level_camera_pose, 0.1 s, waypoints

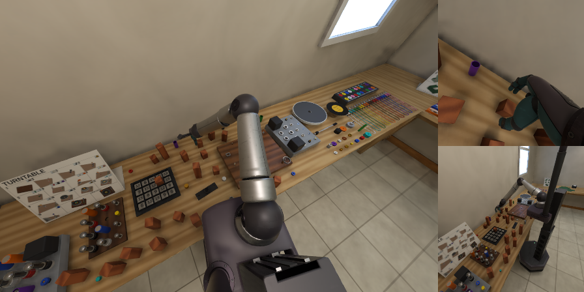R -171 809 627, 0 100 0, -38 0 92, 67, tips 15 6 124, 23 88 126, 7 88 125, -10 40 66, -22 39 60. Base. Camera 926, 0 82 58, 100 0 0
R457702407500600500462500592067t500500500i500500500m500500500r500500500l500500500 B500500500

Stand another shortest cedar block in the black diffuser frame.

R464708415500600500462500592067m500501500r500500499
